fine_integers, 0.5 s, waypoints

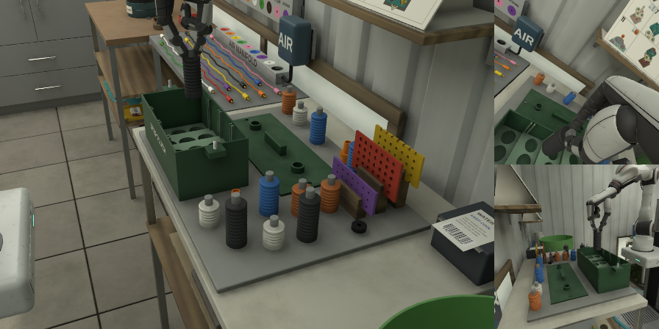R 563 238 281, 8 -1 -100, 100 -5 8, 2, tips 21 49 176, 23 79 178, 9 64 89, -14 60 80, -31 60 72. Base. Camera 321 -763 612, 30 80 -52, 94 -35 0
56331,23779,28148,22323,21174,738,194,2133,4863,17638,2312,7926,17821,928,6446,8911,-1400,6036,7961,-3099,5953,7234,0,0,0

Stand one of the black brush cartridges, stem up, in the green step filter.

54820,33171,26543,22239,21279,724,0,2325,6151,17256,2475,6764,17405,923,6364,8920,-1417,6069,7917,-3027,5907,7278,-7,-1,0
